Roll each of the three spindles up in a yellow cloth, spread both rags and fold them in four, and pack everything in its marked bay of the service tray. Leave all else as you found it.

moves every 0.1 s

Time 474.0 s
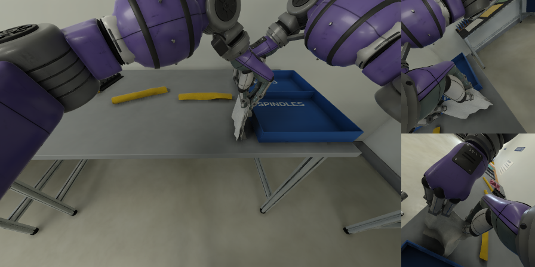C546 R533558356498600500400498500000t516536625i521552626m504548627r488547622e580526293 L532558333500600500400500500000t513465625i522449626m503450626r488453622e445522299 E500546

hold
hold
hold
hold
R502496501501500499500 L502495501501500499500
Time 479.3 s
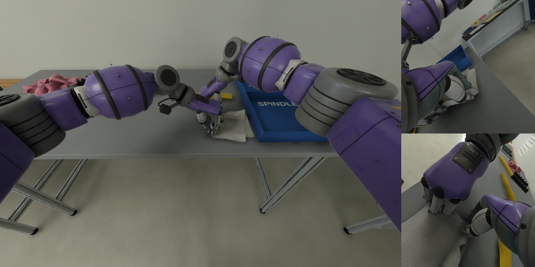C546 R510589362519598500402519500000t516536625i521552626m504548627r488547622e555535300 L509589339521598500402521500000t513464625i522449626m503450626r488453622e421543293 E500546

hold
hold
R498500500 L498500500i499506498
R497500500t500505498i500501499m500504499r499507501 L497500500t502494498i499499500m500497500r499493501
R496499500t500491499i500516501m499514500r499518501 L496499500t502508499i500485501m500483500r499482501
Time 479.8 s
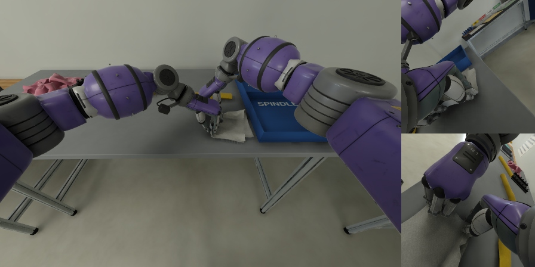C546 R509589362519598500402519500000t515537625i521552626m504551626r487551622e555535300 L508589339521598500402521500001t514464625i521447626m503447626r487449622e421543293 E500546

R495499500t499481500i500523500m500524501r499530501 L495499500t502518499i499478500m501477500r499473501
R495499500t499479500i500522499m500524499r500521500 L495499500t501521500i500477499m501483499r500480500
R495499500t500487500i500514498r501510499 L495499500t500513500m500487499r501490499
R496499500r501504499 L496499500r501494499
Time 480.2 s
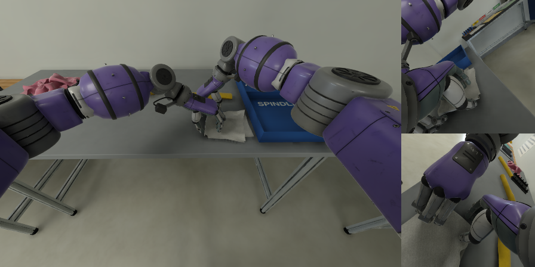C546 R507588362519598500402519500044t515517625i521576626m504576625r487575622e553535300 L506588339521598500402521500043t515483625i521423625m504425625r487426622e419543292 E500546

R496499500 L496499500m500496500
R496499500 L496499500
R495499500 L496499500
R495499500 L495500500
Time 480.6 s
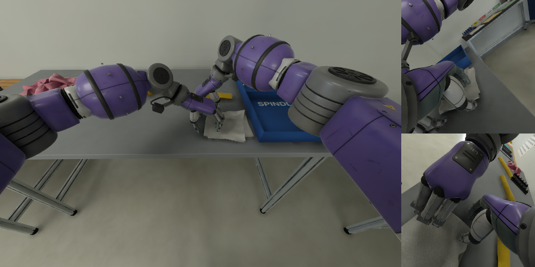C546 R505588362519598500402519500046t515516625i521578625m504577625r487577622e552535300 L505588339521598500402521500046t515484625i521422625m504423625r487422622e418543292 E500546

R495499500 L495500500
R496499500 L495499500
R496499500 L496499500
hold
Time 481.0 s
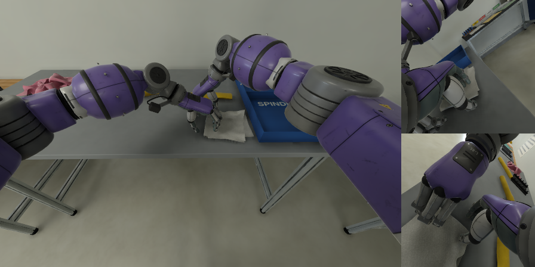C546 R504588362519598500402519500046t515516625i521578625m504577625r487577622e550535300 L503588339521598500402521500046t515484625i521422625m504423625r487422622e416543291 E500546

hold
hold
R499494500500500502500 L499494500500500501500
R498488500500500503500 L498487500500500503500
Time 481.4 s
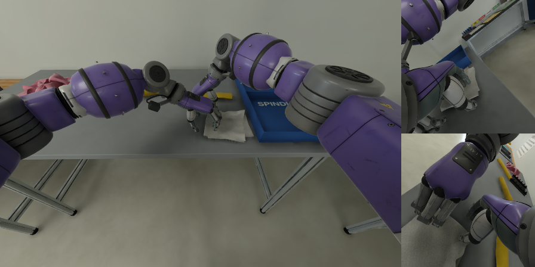C546 R503586362518598500402518500046t515516625i521578625m504577625r487577622e550534300 L502586339520598500402520500046t515484625i521422625m504423625r487422622e416542291 E500546

R498480500500500505500 L497479500500500505500
R497475499500500507500 L497475499500500507500
R498472498500500508500e510489499 L498472498500500508500e502473504
R500474497499500508500e513490498 L497474498500499509500
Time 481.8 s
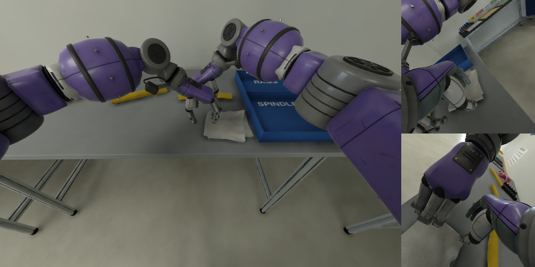C546 R502576362508600500400508500046t515516625i521578625m504577625r487577622e553531300 L501576338510600500400510500046t515484625i521422625m504423625r487422622e417534292 E500546

R505480497500504506500 L493480499500496507500
R509489496500508504500 L489489500500493504500
R513492497500510502500 L485491502500490502500
R514495497500511501500 L484494501499489501500
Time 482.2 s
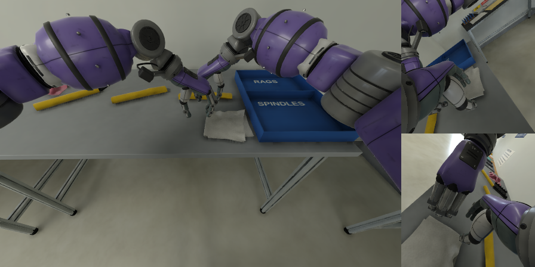C546 R505571360503600500400503509046t515516625i521578625m504577625r487577622e563529298 L496571338504600501401504491046t515483625i521422625m504423625r487422622e415528291 E500546

R515496497500511501500 L483496502499489501500
R515496497500511501500 L484497502499489502500
R515496497500511501500 L484496502500489502500
R515495497500511501500 L484495502500489502500e489489492
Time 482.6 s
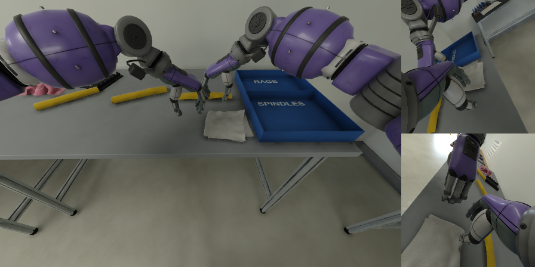C546 R511569359502600500403502526046t515516625i521578625m504577625r487577622e574529295 L489569339502600500403502474046t515483625i521422625m504423625r487422622e409525287 E500546

R515495497500511500500 L484495502499489502500
R514496497500510500500 L485495502500490502500
R512498497500508501500 L487498502500491501500
R508497498500506501500 L490497501500493501500
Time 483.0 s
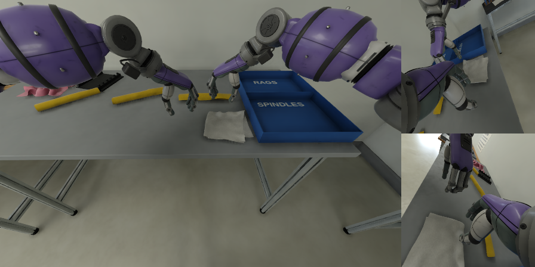C546 R517568358501600500408501540046t515516625i521578625m504577625r487577622e582529292 L483568340500600500409500459046t515483625i521422625m504423625r487422622e405523285 E500546

R504499499
R501500500500501500500
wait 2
L500500500
B500501500
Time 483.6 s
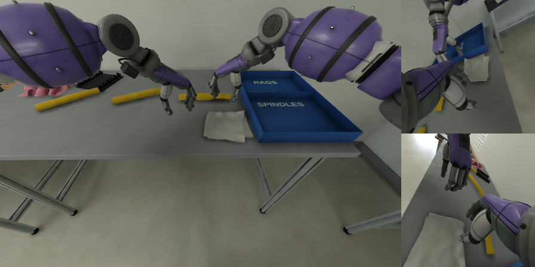C546 R518568358501600500409501542046t515516625i521578625m504577625r487577622e583528291 L482568340499600500409499458046t515483625i521422625m504423625r487422622e404522284 E500546

B501503500
B502505500
B502507500
B502508500
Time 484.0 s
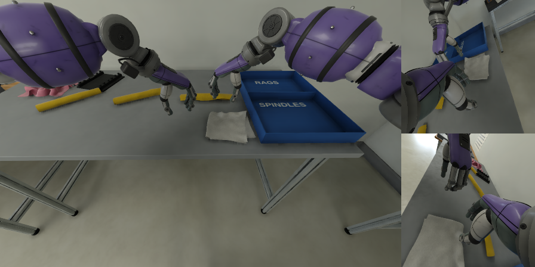C546 R518568358501600500409501542046t515516625i521578625m504577625r487577622e583528291 L482568340499600500409499458046t515483625i521422625m504423625r487422622e404522284 E500546

B503510500
B504512500
B505515500
B505516500
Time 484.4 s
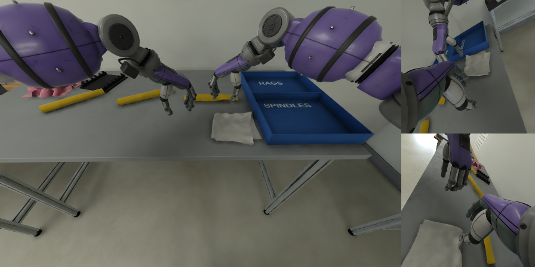C546 R518568358501600500409501542046t515516625i521578625m504577625r487577622e584529291 L482568340499600500409499458046t515483625i521422625m504423625r487422622e405522284 E500546

B505518500
B506520500
B507521500
B507523500
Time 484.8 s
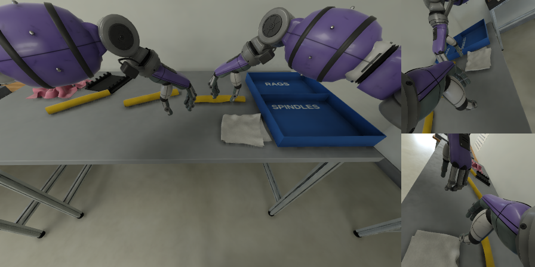C546 R518568358501600500409501542046t515516625i521578625m504577625r487577622e584528291 L482568340499600500409499458046t515483625i521422625m504423625r487422622e405522283 E500546

B508524501
B508527501
B509528500
B509529500
